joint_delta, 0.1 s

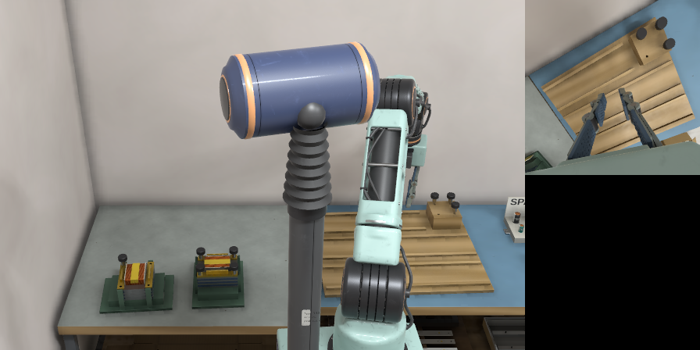R joints 13 44 -9 77 9 55 -9, 613 -192 129, 8 -1 -100, -26 -97 -1, 31. Torso joints 347. Base. Camera -963 244 1170, 85 -4 -52, -6 -100 -1

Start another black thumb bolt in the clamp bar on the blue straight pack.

R544553486402511541513500 B500500500
